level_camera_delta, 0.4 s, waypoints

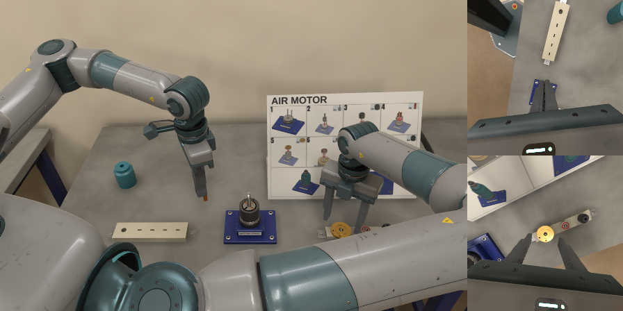R 232 744 598, 0 100 0, 82 0 -57, 70. L -117 636 621, -1 100 0, -35 0 94, 2. Base. Camera 1654, -4 65 76, 100 6 0

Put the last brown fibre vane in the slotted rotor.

R500500500 L595492497500458499498 B500500500
